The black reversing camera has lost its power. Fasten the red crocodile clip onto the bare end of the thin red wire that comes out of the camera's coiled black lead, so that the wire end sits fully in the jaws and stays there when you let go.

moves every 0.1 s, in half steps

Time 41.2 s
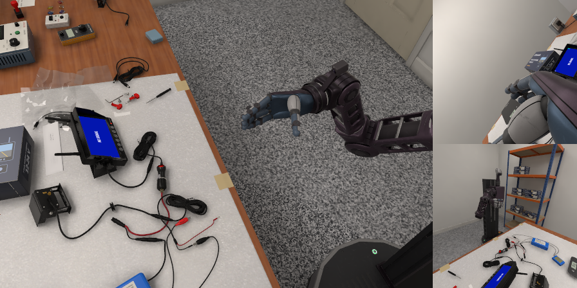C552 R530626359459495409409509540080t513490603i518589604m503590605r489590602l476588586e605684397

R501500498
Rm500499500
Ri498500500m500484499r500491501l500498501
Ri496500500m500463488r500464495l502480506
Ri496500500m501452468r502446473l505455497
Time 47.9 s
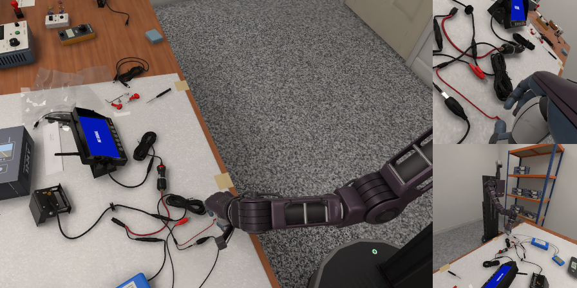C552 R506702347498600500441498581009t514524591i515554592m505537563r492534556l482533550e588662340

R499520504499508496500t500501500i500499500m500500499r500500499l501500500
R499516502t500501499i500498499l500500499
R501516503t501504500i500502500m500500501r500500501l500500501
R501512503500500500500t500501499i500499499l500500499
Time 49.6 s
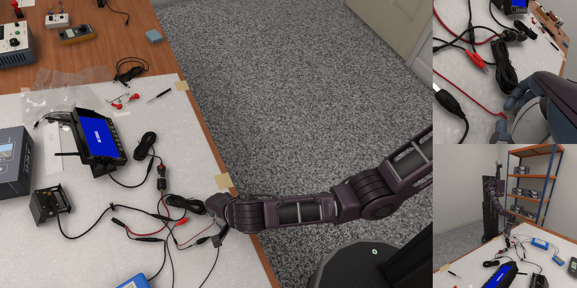C552 R506709350500600500444500583007t514525590i515552590m505537562r492534556l482533551e587662342

Ri499502501
R501498496t500500501
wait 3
Rt500502500i500499501
Rt500505500i500496501
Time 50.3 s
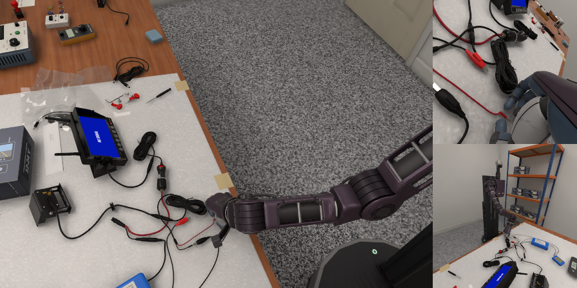C552 R506709350500600500444500583007t514525591i515554591m505537562r492534556l482533551e587662342

hold
Rt500503500i500495500
Rt500502500i501495500
Rt500502500i501495500
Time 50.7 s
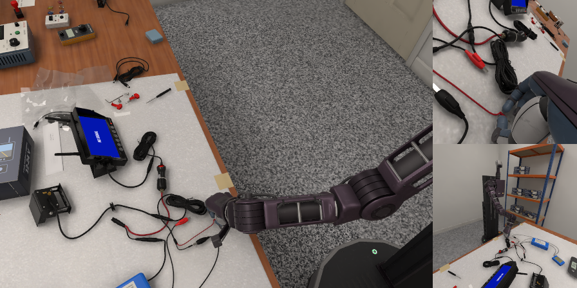C552 R506709350500600500444500583001t514530591i515549592m505537562r492534556l482533551e587662342

R501500498t500503500i501495500
Rt500503500i500495500
Rt500504500i500496500
Rt500501499i500499499l500500499
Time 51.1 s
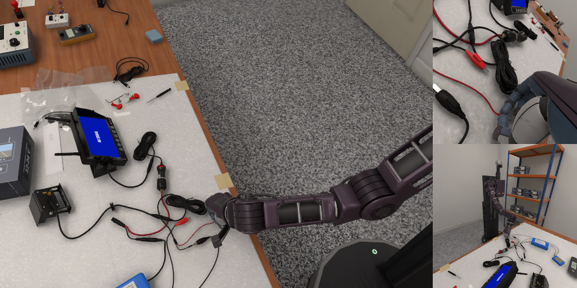C552 R506709350500600500444500583000t514532591i516544592m505537562r492534556l482533551e587662342

Rt501503497i501497497m500500498r500500498l501500498
Rm500500497
Rt501504498i501496498r500500497l501500498
R503496499m500500497l500500498
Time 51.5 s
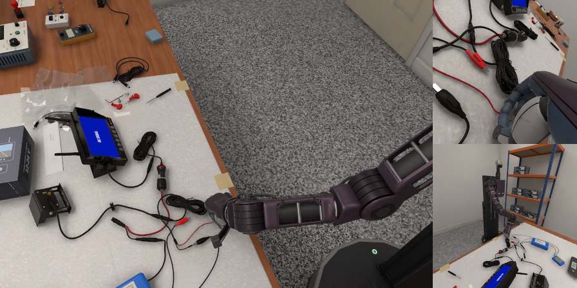C552 R506709350500600500444500583000t515532590i516544591m505537560r492534554l483533549e587662342

R503494499m500500497r500500498l500500498
R501494498500482500500i500496498r500500498l500500498
R501496496500456500500
R501498496500436500500m500500497r500500498l500500498
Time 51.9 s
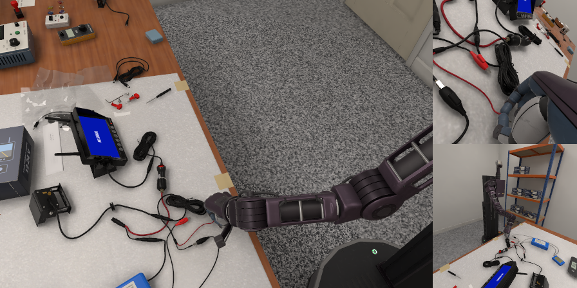C552 R506708350500600500434500575000t515533590i516544592m505537557r492533551l482533546e589664344

R501498496500428500500
R501498496500426500500
R499498496499426502500m500501499r500501499l500501499e517516576
R499498496501428503500e506506596
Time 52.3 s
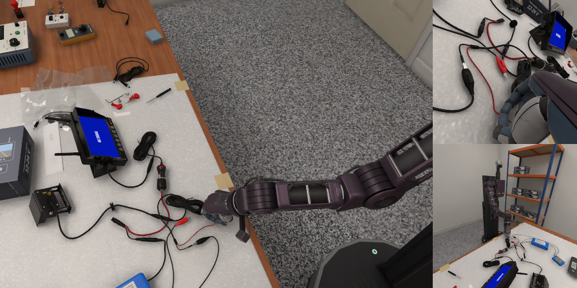C552 R506708349500600500407500537000t515533590i516544592m506537554r492534550l482533545e594668353

R499498496504428501500e496496599
R499500496506430500500
R498498493508430501500r500501499l500501499
R498500493508430501500
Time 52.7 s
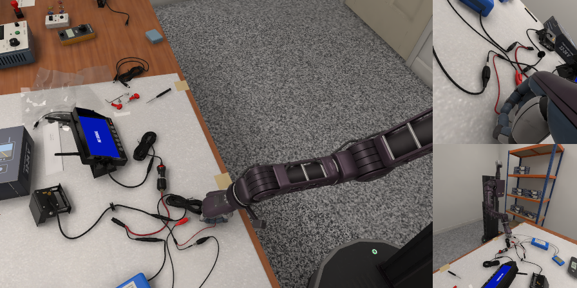C552 R505708348498600505400499491000t515533590i516544592m506538554r492535549l482534544e593667369

R498500495508430501500
R496498494508430501500
R496498494509430505500
R494498494508430507500
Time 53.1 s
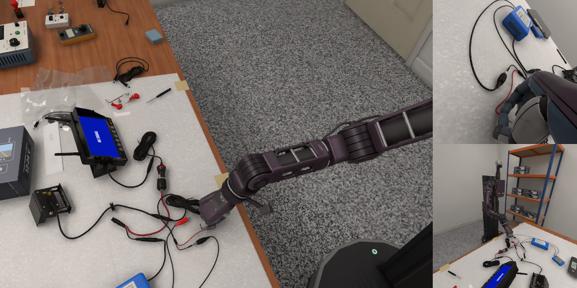C552 R504708347494599509415500447000t515533590i516544592m506538554r492535548l482535543e589662378

R494500494507430509500
R491498495507430509500
R493498495507430509500
R493498495507430509500
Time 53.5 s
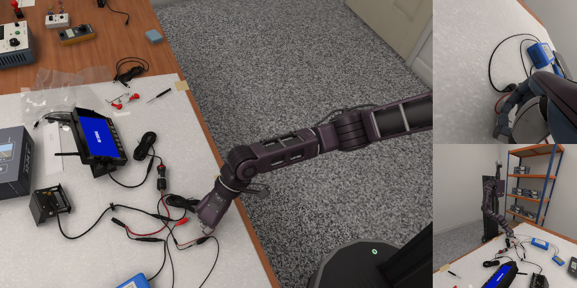C552 R503708346485598510443499418000t515533590i516544592m506538554r492535548l482535543e583656382

R494498494506430513500
R491498495503430514500
R491500495503432514500
R487500495502446511500
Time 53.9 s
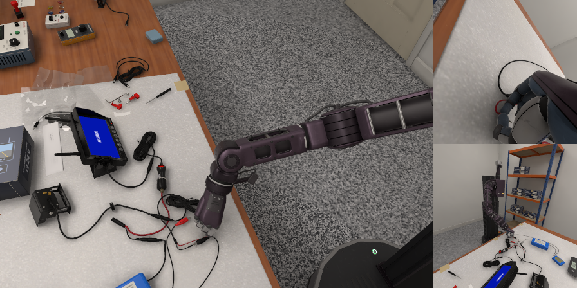C552 R500708345473596502491499400000t515533590i516544592m506538554r492535548l482535543e575650378

R485500495502464507500
R488500498501482503500
R494500498
hold
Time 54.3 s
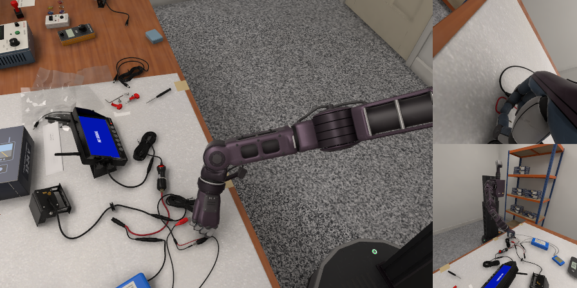C552 R498708345470595498507500400000t515533590i516544592m506538554r492535548l482535543e569644372

hold
hold
Rt500502499i500498498m500500501r500500501l500500501
Rt500499500i500502500m500500502l501498502
R503498499t500495500i499507500m500500505r500499505l501498505
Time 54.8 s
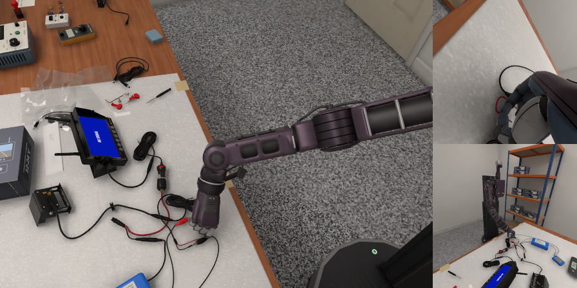C552 R498708345470595498507500400000t515533590i516544591m506538555r492535549l482534544e569644372

Rt500494501i499507500m500499507r500500504l500499503
Ri499506500r500499503l500500502
Rr500500502l500500501
Rm500500502l500500501
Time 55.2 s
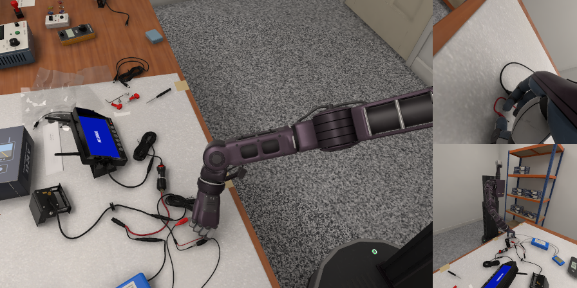C552 R498708345470595498507500400004t515528590i515552591m506537561r492534553l482533548e569644372

Rr500500502l500500501
R503490499l500500501
R503480499l500500501
R498472499l500500501
